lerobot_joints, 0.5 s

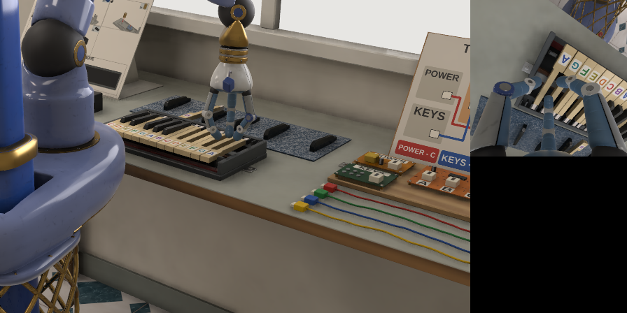R joints -3 33 -50 121 29 44 -140, 332 -245 75, -12 -3 -99, 26 97 -6, 34, tips 0 -22 146, 19 13 147, -27 15 151. Torso joints 515. Base. Camera -1140 -750 611, 89 29 -35, 33 -94 5
{"j1.pos": -3.1, "j2.pos": 33.4, "j3.pos": -50.0, "j4.pos": 121.3, "j5.pos": 28.6, "j6.pos": 43.7, "j7.pos": -139.8, "grip.pos": 24, "thumb_x.pos": 0.0, "thumb_y.pos": -21.9, "thumb_z.pos": 146.2, "index_x.pos": 19.0, "index_y.pos": 12.5, "index_z.pos": 147.1, "middle_x.pos": -26.8, "middle_y.pos": 15.5, "middle_z.pos": 151.1, "t1.pos": 515.2, "forward.pos": 0.0, "left.pos": 0.0, "turn_left.pos": 0.0}

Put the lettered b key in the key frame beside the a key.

{"j1.pos": -12.4, "j2.pos": 37.0, "j3.pos": -49.2, "j4.pos": 111.6, "j5.pos": 31.7, "j6.pos": 50.6, "j7.pos": -127.5, "grip.pos": 20, "thumb_x.pos": 0.0, "thumb_y.pos": -22.0, "thumb_z.pos": 146.2, "index_x.pos": 19.1, "index_y.pos": 11.4, "index_z.pos": 146.5, "middle_x.pos": -19.8, "middle_y.pos": 11.2, "middle_z.pos": 146.8, "t1.pos": 514.7, "forward.pos": 0.1, "left.pos": 0.0, "turn_left.pos": 0.0}
